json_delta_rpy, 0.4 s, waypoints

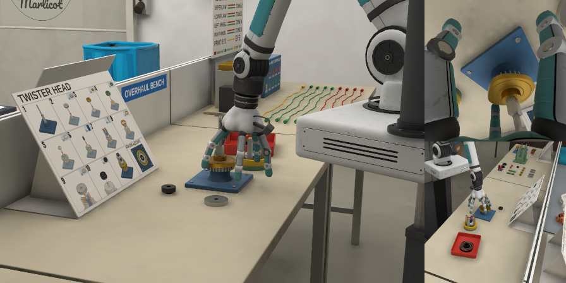R 484 1 57, 11 5 -99, 91 39 12, 154, tips 0 -83 150, 87 -28 147, 49 69 148, -51 71 147, -85 -28 147. Camera -504 1169 490, 66 -71 -24, -73 -68 1

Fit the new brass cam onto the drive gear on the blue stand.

{"arm": {"position": {"x": 0.2, "y": 0.0, "z": 3.7}, "rotation": {"roll": -0.1, "pitch": 0.2, "yaw": 0.0}, "grip": 0.99, "thumb": {"thumb_x": 0.0, "thumb_y": -0.6, "thumb_z": -3.2}, "index": {"index_x": -5.4, "index_y": 1.5, "index_z": -0.4}, "middle": {"middle_x": 0.9, "middle_y": 0.8, "middle_z": -1.4}, "ring": {"ring_x": 1.0, "ring_y": -1.3, "ring_z": -0.4}, "little": {"little_x": 4.1, "little_y": 1.5, "little_z": -0.1}}}
